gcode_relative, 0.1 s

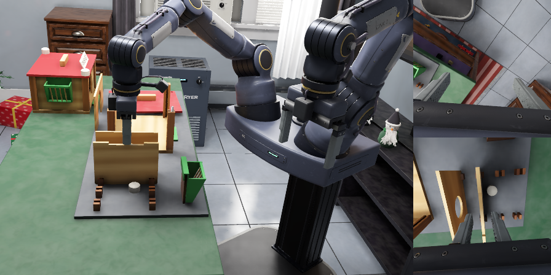R 606 -70 158, 0 0 -100, 48 87 1, 32. L 419 343 274, 0 0 -100, 0 100 0, 110. Base. Camera 1052 793 660, -57 -69 -45, -80 60 8

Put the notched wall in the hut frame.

T1 G91 G1 X0.1 Y-0.1 Z-13.2 A0.1 B0.0 C-0.2 S31.7
